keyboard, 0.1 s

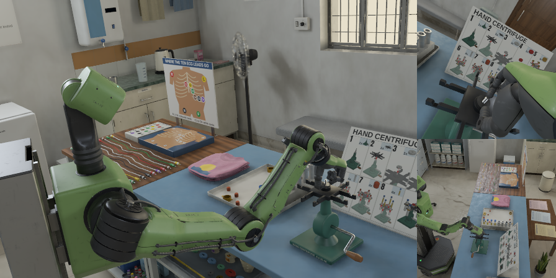R 295 589 1140, -3 99 11, 85 -4 53, 9, tips 18 29 107, 18 63 108, 6 44 65, -10 42 58. Base. Camera 791, -3 33 94, 100 10 0

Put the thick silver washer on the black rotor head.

> r6 z6 thumb 0 -2 0 index 0 1 0
